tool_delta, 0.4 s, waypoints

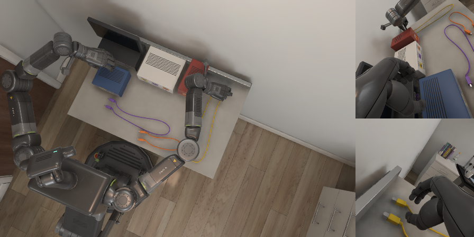R 225 1308 333, 26 96 8, 92 -23 -31, 25, tips 15 27 124, 24 67 126, 6 67 125, -10 40 66, -22 39 59. L -339 1178 411, 6 100 -1, -99 6 14, 50, tips 15 -14 124, 21 -79 126, 4 -79 125, -12 -80 122, -27 -82 109. Base. Camera 1363, 0 99 15, 100 0 0

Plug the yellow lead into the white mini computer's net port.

R511519539502502492501t500500500i500500500m500501500r500500499l500500500 L500500500t500500500i500500500m500500500r500500500l499501500 B500500500
